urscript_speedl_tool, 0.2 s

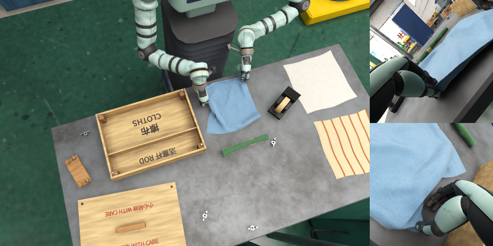R 91 1227 529, -10 95 31, 29 32 -90, 27, tips 13 17 105, 18 55 103, 3 57 103. L 294 1220 624, 3 94 -35, -9 35 93, 0, tips 12 -36 106, 19 -43 106, 2 -41 106. Base. Camera 2091, 1 95 31, 100 -1 0

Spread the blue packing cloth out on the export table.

speedl(in_tool([0.000, 0.000, 0.000, 0.00, 0.00, 0.00]), a=5) # right
rq_move(139) # right
set_thumb([0.000, 0.000, 0.000]) # right
set_index([-0.001, 0.023, 0.009]) # right
set_middle([0.005, 0.014, 0.007]) # right
speedl(in_tool([0.000, 0.000, 0.000, 0.00, 0.00, 0.00]), a=5) # left
rq_move(255) # left
set_thumb([0.000, 0.000, 0.000]) # left
set_index([0.000, 0.000, 0.000]) # left
set_middle([0.000, 0.000, 0.000]) # left
set_base([0.000, 0.000, 0.00])
